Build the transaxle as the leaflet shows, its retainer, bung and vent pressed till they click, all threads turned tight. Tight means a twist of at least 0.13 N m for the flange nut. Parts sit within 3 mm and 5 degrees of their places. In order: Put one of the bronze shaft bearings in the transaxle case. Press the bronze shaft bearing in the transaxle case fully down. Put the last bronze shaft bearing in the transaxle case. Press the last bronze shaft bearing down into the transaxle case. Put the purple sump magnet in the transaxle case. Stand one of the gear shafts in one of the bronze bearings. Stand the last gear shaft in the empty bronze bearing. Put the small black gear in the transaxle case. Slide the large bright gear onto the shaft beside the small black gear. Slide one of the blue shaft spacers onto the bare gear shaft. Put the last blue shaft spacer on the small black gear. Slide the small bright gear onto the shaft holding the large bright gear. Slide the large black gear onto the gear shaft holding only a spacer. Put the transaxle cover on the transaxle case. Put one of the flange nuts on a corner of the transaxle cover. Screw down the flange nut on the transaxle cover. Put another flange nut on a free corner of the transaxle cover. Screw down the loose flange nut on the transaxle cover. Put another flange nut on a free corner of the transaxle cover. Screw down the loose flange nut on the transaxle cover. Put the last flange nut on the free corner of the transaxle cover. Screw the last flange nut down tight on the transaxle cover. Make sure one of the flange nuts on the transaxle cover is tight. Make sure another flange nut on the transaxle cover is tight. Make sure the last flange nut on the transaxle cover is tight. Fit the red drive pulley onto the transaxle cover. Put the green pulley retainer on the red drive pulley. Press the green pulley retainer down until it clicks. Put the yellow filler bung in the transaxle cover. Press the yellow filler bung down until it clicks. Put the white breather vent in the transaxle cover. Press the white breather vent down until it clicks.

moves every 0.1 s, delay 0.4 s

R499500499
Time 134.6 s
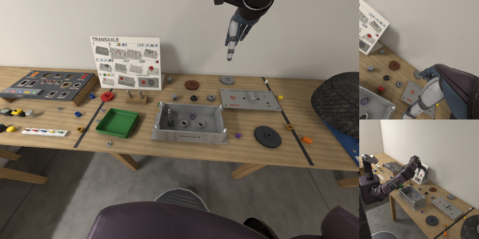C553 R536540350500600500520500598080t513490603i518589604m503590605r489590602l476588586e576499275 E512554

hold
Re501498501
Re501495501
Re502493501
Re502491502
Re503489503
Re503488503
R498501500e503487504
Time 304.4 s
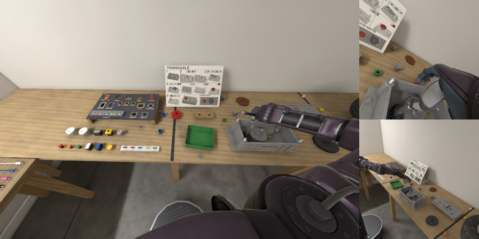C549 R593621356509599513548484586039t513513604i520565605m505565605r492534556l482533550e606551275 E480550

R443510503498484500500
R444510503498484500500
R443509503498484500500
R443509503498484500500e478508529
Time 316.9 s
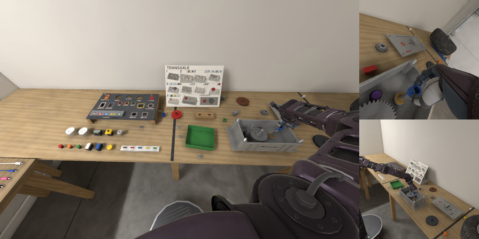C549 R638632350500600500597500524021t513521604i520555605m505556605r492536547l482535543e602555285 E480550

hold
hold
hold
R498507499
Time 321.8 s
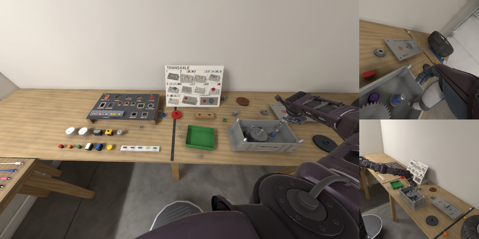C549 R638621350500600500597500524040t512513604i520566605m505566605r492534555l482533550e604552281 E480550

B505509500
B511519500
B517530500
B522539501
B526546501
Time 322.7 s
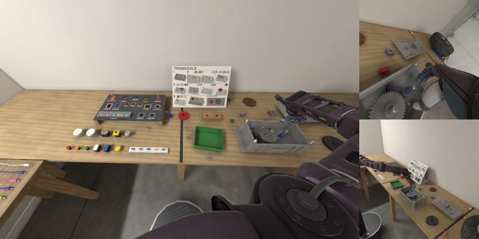C549 R637621350500600500597500524040t512513604i520566605m505566605r492534555l482533550e606552280 E480550

B532555501
B529551501
B526546500
B521538500
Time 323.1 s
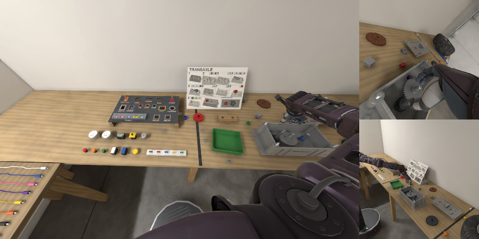C549 R638621350500600500597500524040t512513604i520566605m505566605r492534555l482533550e604552281 E480550

B517530500
B511519501
B506509500
hold
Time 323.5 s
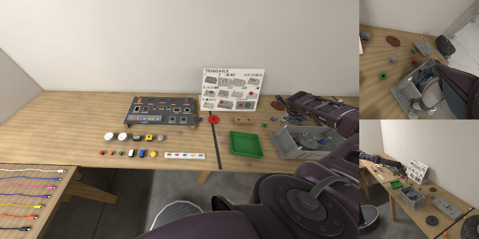C549 R639621350500600500597500524040t512513604i520566605m505566605r492534555l482533550e608552281 E480550

hold
hold
hold
hold
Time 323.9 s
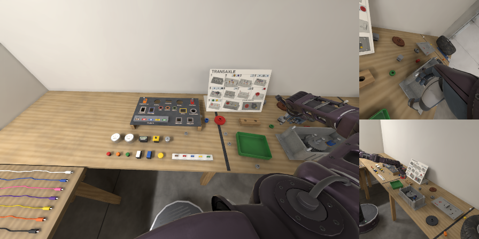C549 R639621350500600500597500524040t512513604i520566605m505566605r492534555l482533550e605552281 E480550

hold
hold
R489502504500497500500
R476505508500493500500
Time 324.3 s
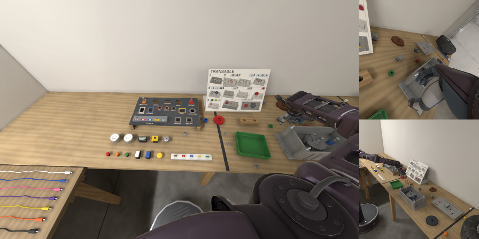C549 R638621350500600500597500524040t512513604i520566605m505566605r492534555l482533550e604552281 E480550

R463508513500489500500
R454510517500486500500
R450512519500484500500
R449512520500484500500
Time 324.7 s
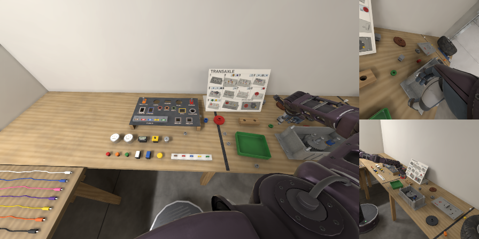C549 R635622351499600500596500527040t512513604i520566605m505566605r492534555l482533550e604552281 E480550

R448512520500484500500
R448512519500484500500
R450512519500484500500
R449512519500484500500
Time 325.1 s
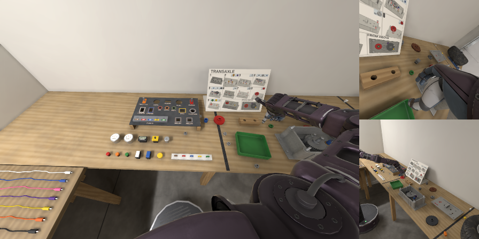C549 R617627358500600500589500546040t512513604i520566605m505566605r492534555l482533550e602554285 E480550

R449512519500484500500
R448512519500484500500e481509522
R449512519501484500500
R449511519501484500500
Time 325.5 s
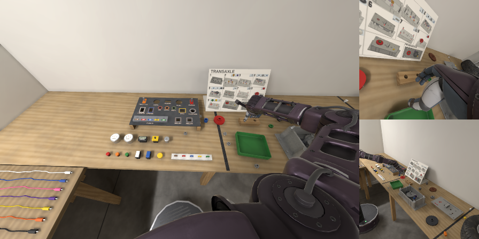C549 R595632367500600500575500566040t512513604i520566605m505566605r492534555l482533550e598557292 E480550

R449512519500484500500
R450511518500484500500
R453511517500485500500
R458510515500487500500
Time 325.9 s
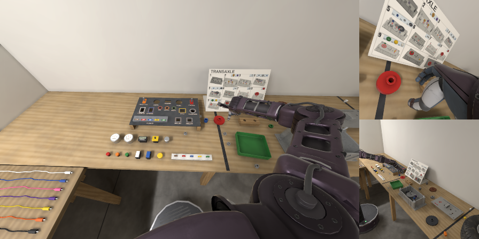C549 R574638375500600500558500582040t512513604i520566605m505566605r492534555l482533550e590562301 E480550

R466509512500490501500
R475509508501492501500e483504510
R485509504501495500500e488504506
R494508502
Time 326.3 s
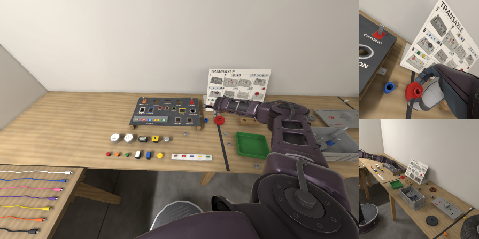C549 R553643383501600499538500593040t512513604i520566605m505566605r492534555l482533550e579568309 E480550

R498507500
R499504499
hold
hold
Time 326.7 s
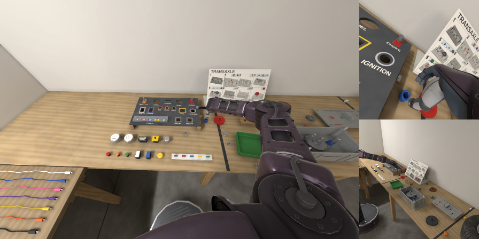C549 R544647386500600500529500596040t512513604i520566605m505566605r492534555l482533550e571570314 E480550

hold
hold
hold
R501499498
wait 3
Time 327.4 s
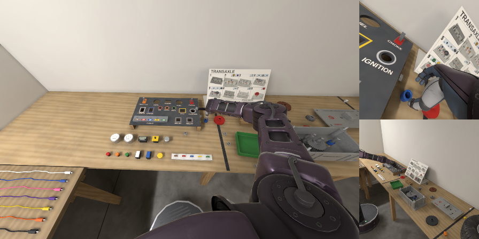C549 R544649387500600500529500596040t512513604i520566605m505566605r492534555l482533550e570572314 E480550

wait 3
R499507499
R500516499
R500520499
R500518499
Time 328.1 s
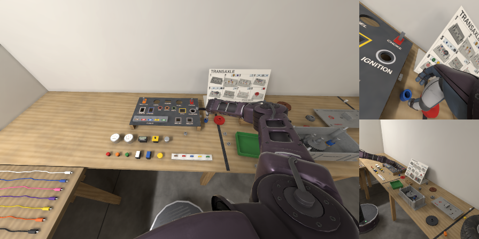C549 R544649386500600500529500596040t512513604i520566605m505566605r492534555l482533550e570572314 E480550

R499514498
R499510499
R499507499
R500504499
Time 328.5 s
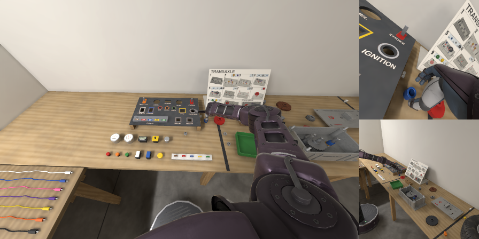C549 R544655386500600500529500596040t512513604i520566605m505566605r492534555l482533550e568575314 E480550

hold
hold
hold
Rt500506500i500495500m500496500
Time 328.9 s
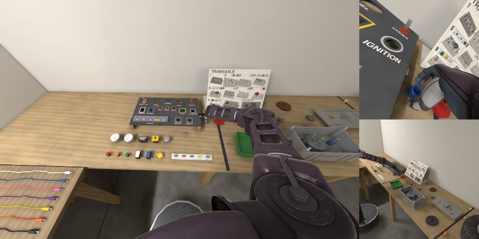C549 R544660386500600500529500596040t512513604i520566605m505566605r492534555l482533550e565578314 E480550

hold
Ri500495500m500496500
Rt500504500i500495500m500496500
Rt500504500i500495500m500496500
Rt500504500i500495500m500496500
Rt500504500i500495500m500496500
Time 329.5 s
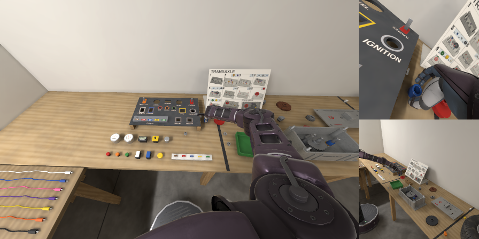C549 R545660386500600500529500596033t512517604i520562605m505563605r492534555l482533550e565579314 E480550

Rt500499500i499500500m500496501
Rm500496501
Rt501504499i499497499m500500499
Rt501510498i500495499m500499499r500500499l500500499
